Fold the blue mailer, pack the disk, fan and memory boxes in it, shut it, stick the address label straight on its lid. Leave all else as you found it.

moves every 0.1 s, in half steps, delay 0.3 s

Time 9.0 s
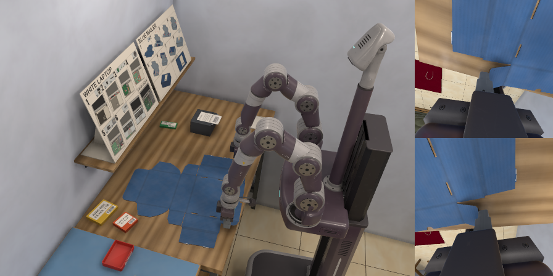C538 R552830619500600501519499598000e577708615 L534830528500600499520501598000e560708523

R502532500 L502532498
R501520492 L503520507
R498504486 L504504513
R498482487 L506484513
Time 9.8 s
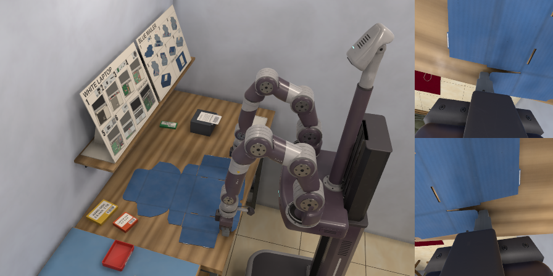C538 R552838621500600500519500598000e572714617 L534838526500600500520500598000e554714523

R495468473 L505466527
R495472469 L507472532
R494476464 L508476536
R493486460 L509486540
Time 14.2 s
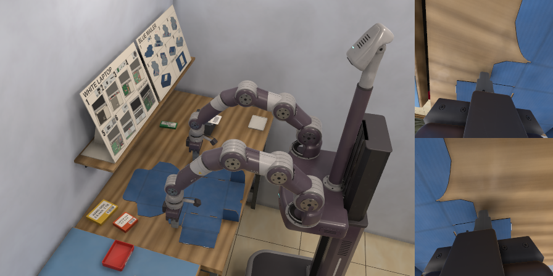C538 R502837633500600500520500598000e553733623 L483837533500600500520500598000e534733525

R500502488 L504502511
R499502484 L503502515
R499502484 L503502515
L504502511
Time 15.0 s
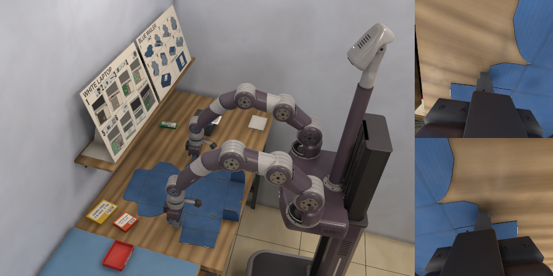C538 R502839631500600501520499598000e552735621 L483840536500600499519501598000e534735527

R499484492 L503484509
R499474492 L504474511
R502472488 L506472511
R500474486 L506474513
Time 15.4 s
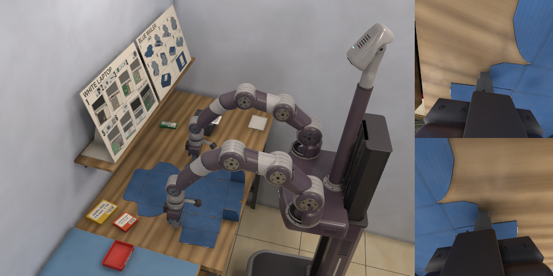C538 R501839631500600501520499598000e552735621 L483839536500600499519501598000e534735527

R498476486 L505476515
R499478484 L505480517
R499480484 L505482517
R498486486 L505484515
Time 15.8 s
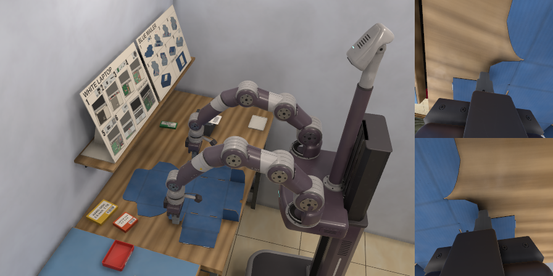C538 R501833630500600501520499598000e554731620 L483833537500600499519501598000e536731527

R501492492 L505490509
R503504507 L501504494
R507516519 L498516479
R508524524 L498526475
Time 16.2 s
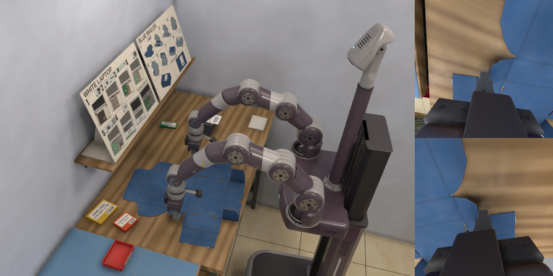C538 R501829628500600501519499598000e555729619 L484829539500600499519501598000e537728528

R507530519 L499530482
R504534511 L500532490
R502532500 L502532498
R499518492 L503520507
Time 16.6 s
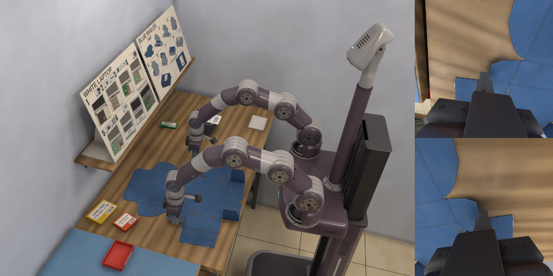C538 R502834632500600500519500598000e554731621 L483834535500600500520500598000e536730526

R500502486 L506504513
R500482486 L506482513
R500468490 L504468511
R498462486 L505462515
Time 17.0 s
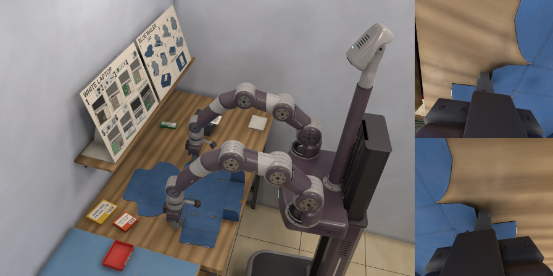C538 R501839631500600500520500598000e552735622 L483839535500600500520500598000e534735526

R498462479 L505460519
R498464475 L506464523
R495464473 L507466528
R495470469 L509470532
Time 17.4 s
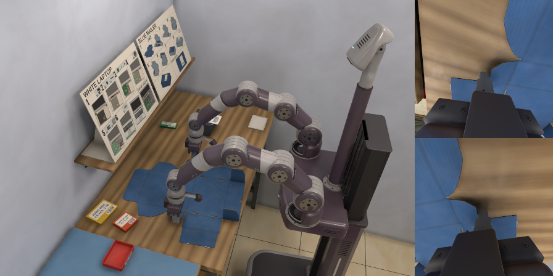C538 R501833629500600500519500598000e554731620 L484833538500600500519500598000e536731528

R494476464 L508474536
R495486460 L509486540
R493498456 L509498542
R492508452498500500500 L510506546
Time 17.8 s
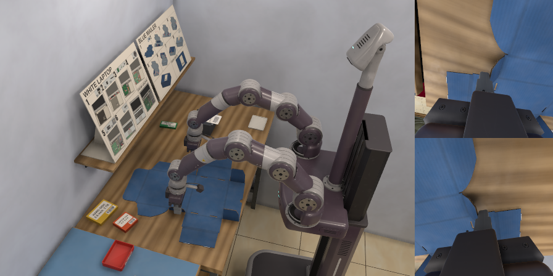C538 R500826622500600500519500598000e555727616 L485826545500600500519500598000e539727531

R492514452496500501500 L512514547504500499500
R492520454493500503500 L510522546508500499500
R493526456491500503500 L510526544508500499500
R496532463489500502500 L508532536509500497500
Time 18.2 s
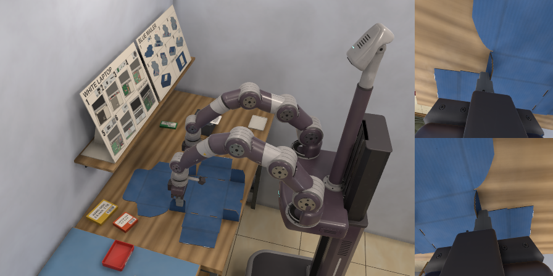C538 R498826612500600499519501598000e554728611 L487826555500600500520500598000e540727536

R497536473491500503500 L507536528509500497500
R499534482496500501500 L505534517506500499500
R501522492 L503522507
R503490507 L501488492500500502500
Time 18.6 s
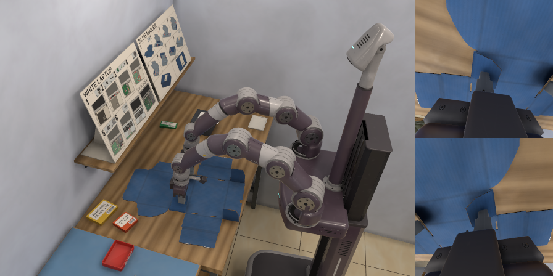C538 R496833603499600493519507598000e552732608 L489833563502600507519493598000e539731540

R506458521504500499500 L498456477496500501500
R510448538508500499500 L494448462492500501500
R513456551511500498500 L493458450489500502500
R513470563509500497500 L491470437491500503500
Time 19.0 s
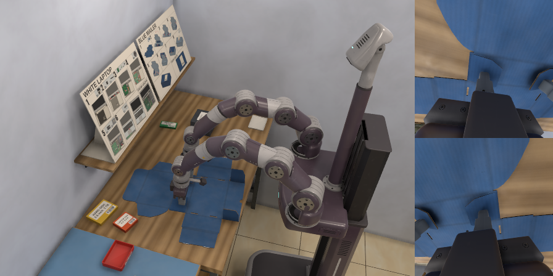C538 R496834603498600492519508598000e551735608 L489834564501600508519492598000e538733540

R516480570 L490480429
R523484567502496498500 L496484430496504499500
R532480558504490499500 L509482435496510499500
R554474526502476500500 L540472456498524502500
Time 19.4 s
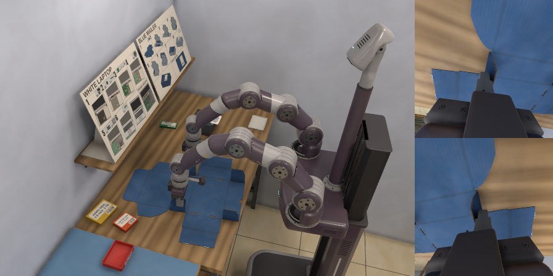C538 R498826615500600498519502598000e554728612 L487826552500600502519498598000e540727535

R576464495500462500500 L571466476500538502500
R587460481502456500500 L588462485500544500500
R583464478502456500500 L585464491498542500500
R551478485500472498500 L554478495498528498500
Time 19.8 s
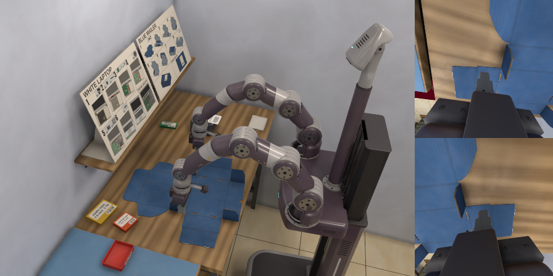C538 R507822624500600499506501600000e560721617 L491822540500600501532500595000e543721528

hold
hold
hold
R504496499
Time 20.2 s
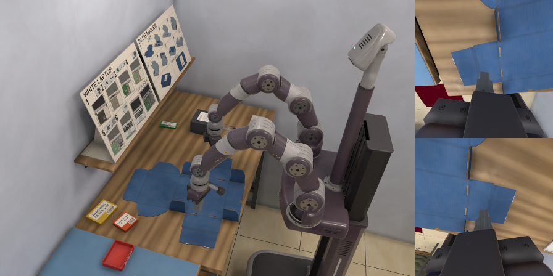C538 R521815621499600500481499598000e571710615 L506816538500600500555500584000e554710527

L506496499
L506496499
L504496501
hold
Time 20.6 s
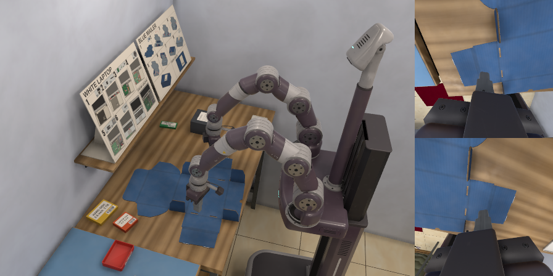C538 R521816621500600500481500598000e571710615 L505816538500600500555500584000e554710527

hold
hold
R535498488500474500540 L516498533508524503540
R569498476500448500540 L531498568515548505540
R582498472500438500540 L539498580517556505540
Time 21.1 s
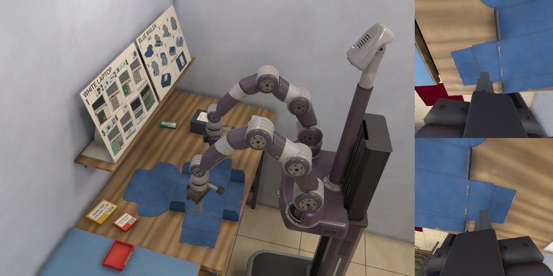C538 R521816621500600500481500598000e571710615 L505816538501600500555500584000e554710527

R582498472498438500540 L536498582520558503540
R578498473498440500540 L535498579520558503540
R576500473500440498522 L533500579520558503500
R562500472500446498500 L529506576519554505500
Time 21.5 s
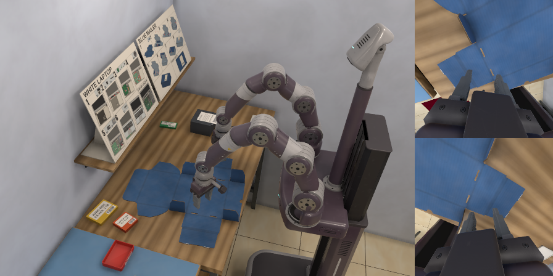C538 R532816616500600501452499588040e577705612 L511816550499600509576495565055e557708530

R543500473498454500500 L522514573521550508500
R525504472498456500500 L509528566521546508500
R509506469500456498500 L499540561523542508500
R501506472500462498500 L495540554523538510500
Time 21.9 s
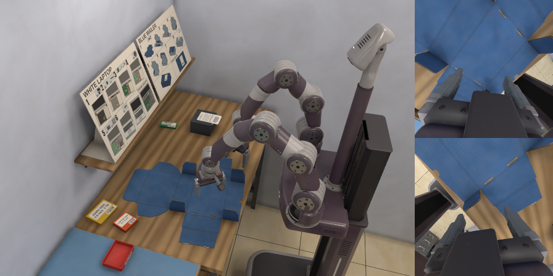C538 R548816610499600500419499558090e587701609 L518816567503598522596491526094e559709535

R498506475500468500500 L496536548519534509500
R499502484500480500500 L498524532513522506500
R502500490498490500500 L501512516508512503500
hold
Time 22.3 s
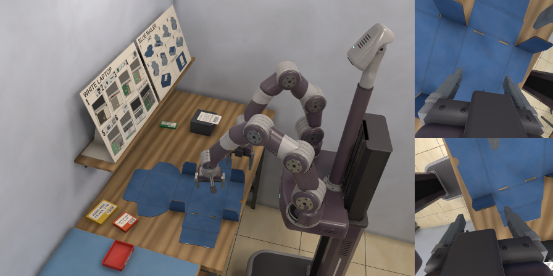C538 R551817604500600500404500530090e587701606 L518824581507594535600496492094e555717540

L502500502502500502500
R502498500500500500500
hold
hold
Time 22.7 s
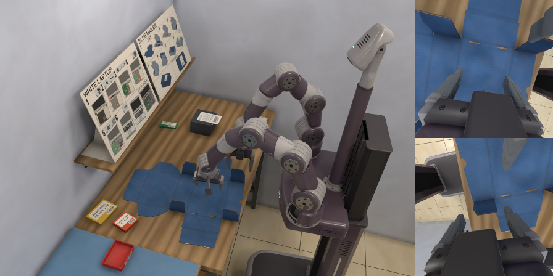C538 R550818602500600500402500519090e587701605 L518828585509591539598499481094e552721542

hold
L498498500
L496500499
hold
hold
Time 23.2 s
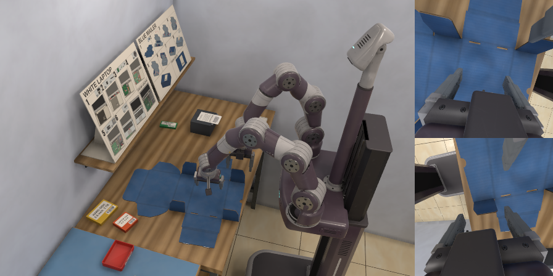C538 R550818602500600500402500519090e587701605 L518828586508591540598500481094e553721542

hold
R500524502 L499520508
R499546504 L495542515e476530518
R499550506 L496544513
R499542504500498502500 L498534510
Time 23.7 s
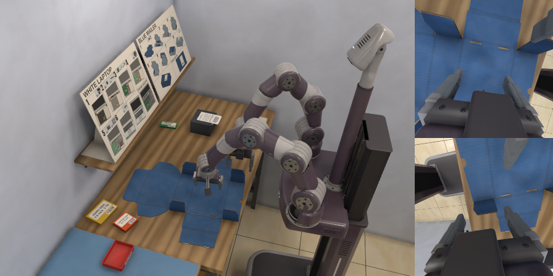C538 R550818602500600500402500519090e587701605 L517828586508591540598500481094e552722542

R502534500 L501526504
R500526500 L502518500
R487514502
R477502506 L504518499
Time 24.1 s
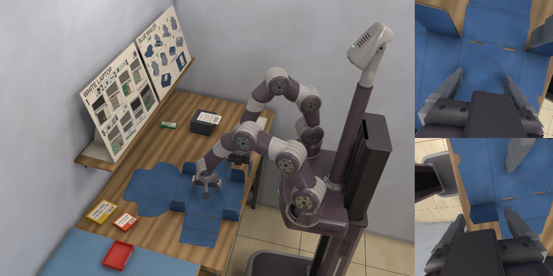C538 R550828603500600500402500519090e578707605 L516837589508591540598500481094e548728545

R475490506
R477482504
R475476504
R471476505
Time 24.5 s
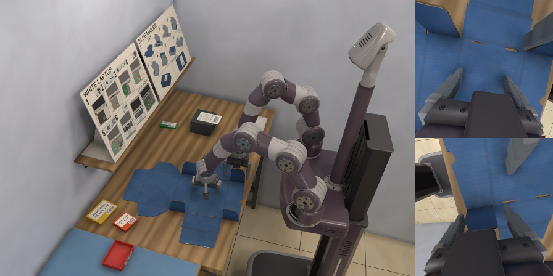C538 R547832604500600500402500518090e574710605 L516837589507591540598501481093e547729545

R464476506
R460478505
R458478507
R456480508
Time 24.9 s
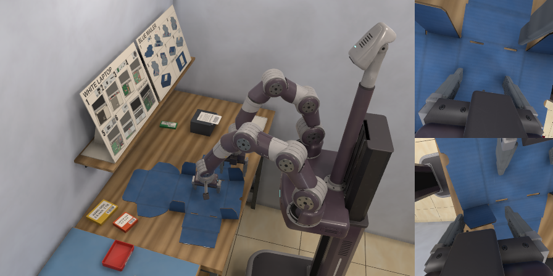C538 R544828604501600500402501518093e575709606 L516837589507591540598501481093e547729545

R452486508
R452492510
R452498510
R452506508
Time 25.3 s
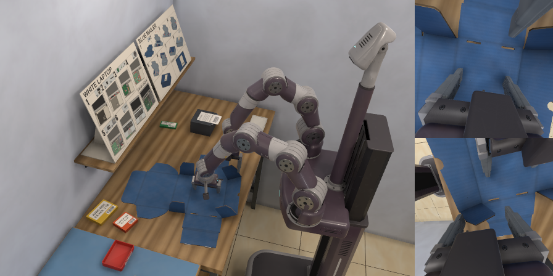C538 R537823606502600499402502518093e574708607 L516837589507591540598501481094e547729545

R456512508
R464516508
R472520507
R479522504
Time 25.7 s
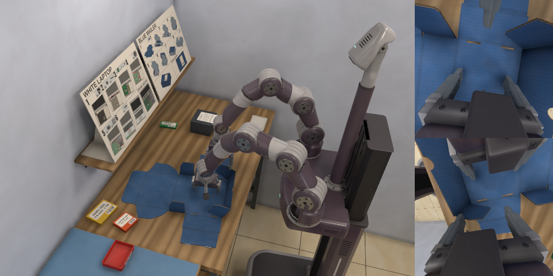C538 R527821607502600499402502518091e570710608 L516837589507591540598501481094e547729545

hold
R500516502
hold
hold
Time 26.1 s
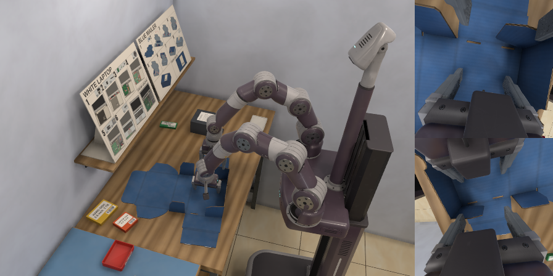C538 R521822608502600499402502518090e566714609 L516837589507591540598501481094e547729545

L505500495496498499460
L504482489492496501460
L505462485492496501460
L505446481491496503480
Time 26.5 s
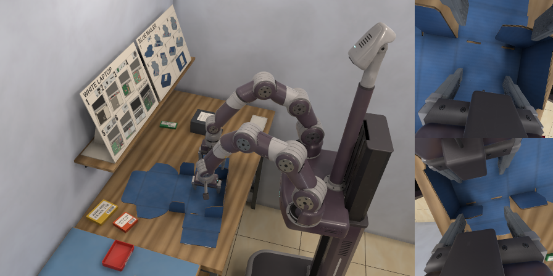C538 R520822608501600499402501518090e566714609 L516837589507591540598501481094e547729545

L515438472
L526432466498498500500
L539436464
L550448468
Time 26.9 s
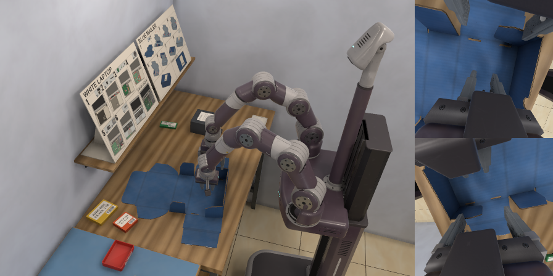C538 R520822609501600499402502519090e566714609 L516831585505594535599500485034e551722544

L561470476
L565494487
L548520504
L525540517
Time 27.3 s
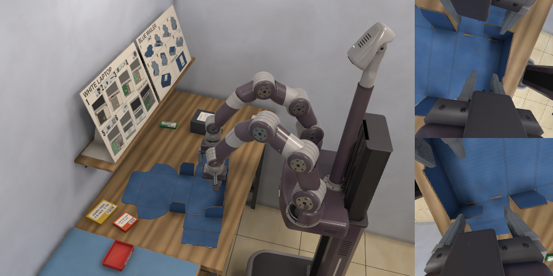C538 R520822609501600499402501519090e566714609 L524817578504594534599500486034e561710537

L512552524
L507556528
L505558527
L506556525
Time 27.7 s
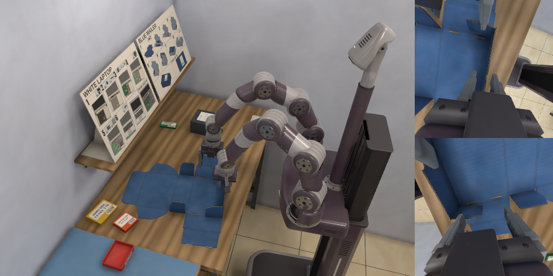C538 R520822608501600499402501518090e566714609 L534821578505594534599500486034e565710538

L505534517
hold
hold
L500498500
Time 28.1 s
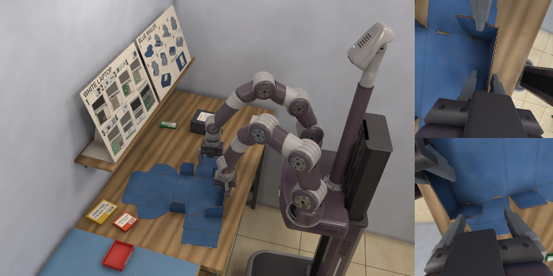C538 R520822609501600499402501519090e566714609 L535834584506594534599499485034e560719545

hold
hold
hold
L500500502
hold
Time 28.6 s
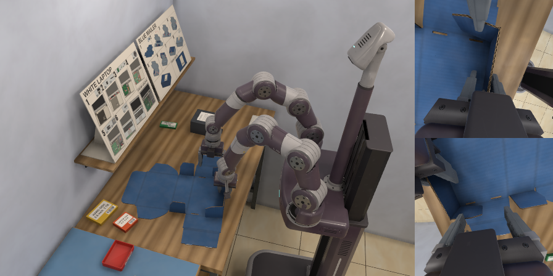C538 R520822609501600499402501519090e566714609 L535835585505594534599500485034e560720545

hold
L502498500
hold
L502498500500500500466
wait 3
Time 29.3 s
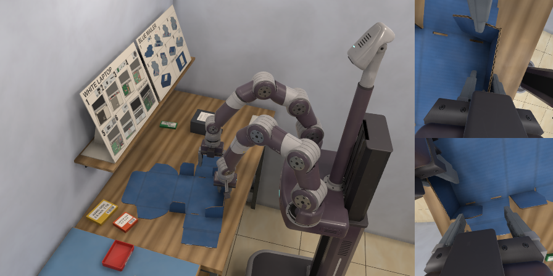C538 R520822609501600499402501519090e566714609 L535835585505594534599500485034e560721546

hold
hold
R502506500
R496496501502498502500
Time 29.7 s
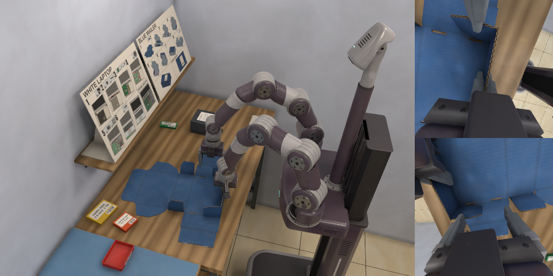C538 R520822609501600499402501519089e566714609 L536835585506594534599499484007e560720546

R487484502502494502500
R482474501
R471476503502496502500 L502502498
R459486505 L502504498
R444494506 L502508498
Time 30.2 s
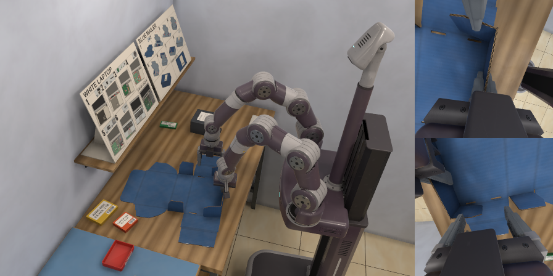C538 R518821609501600500401501517090e566714609 L535835585505594534599500485007e560720546

R431498510 L502512498
R427500510500500502500
R432502508 L502514498
R450502507
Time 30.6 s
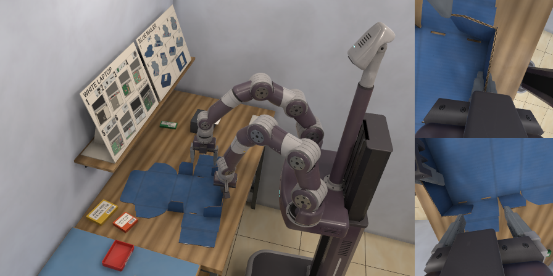C538 R509817610501600500401501515090e563717609 L535835585505594534599501485007e560721546

R469500505
R484498501
hold
hold
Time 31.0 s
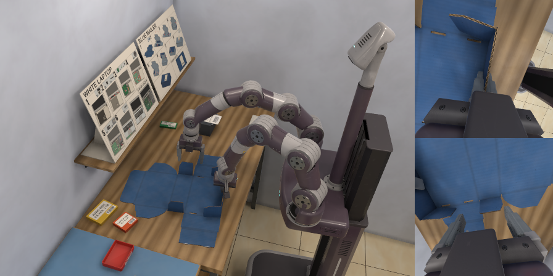C538 R495818612500600500401500515090e555726610 L535835585505594534599500485007e560721546

hold
hold
R496532501
R491562503
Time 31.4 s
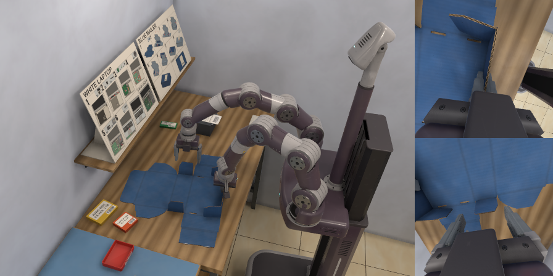C538 R493818612500600500401500515090e554728611 L535835585505594534599501485007e560721546

R495566503
R504554501
R515530497
R523506496
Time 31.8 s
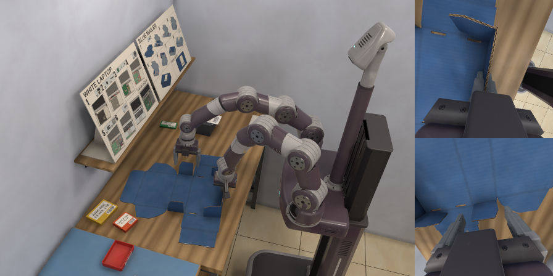C538 R492826613500600500401500515090e551732611 L535835585505594534599501485007e560721546

R525488496
R525482496
R529480495
R534480494
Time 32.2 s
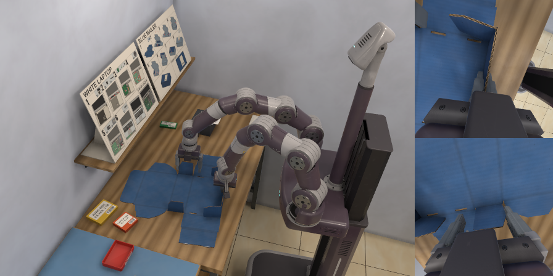C538 R495831613499600500401499515092e551734611 L535835585505594534599500485007e560721546

R538478494499498494500
R544478493498498489500
R550480493498500486500
R554484493498500486500
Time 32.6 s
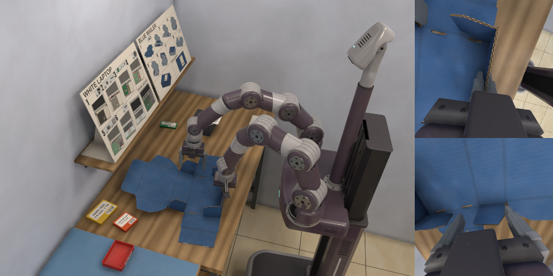C538 R499826612497600500401497515093e555727610 L536835585506594534599500484007e560721546

R554492493498500487500
R554500491498500487500
R552508491
R548514492
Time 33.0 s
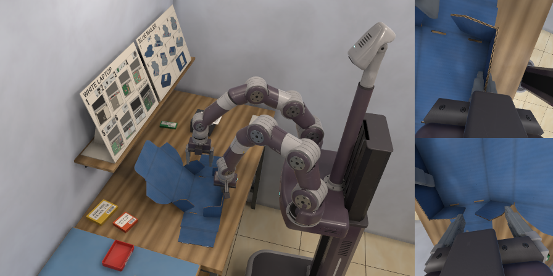C538 R508820611502600500401502514092e560721610 L536835585506594534599500484007e560721546

R541520495499500494500
R533522498501500496500
R523524498502500500500
R513524498501500504500
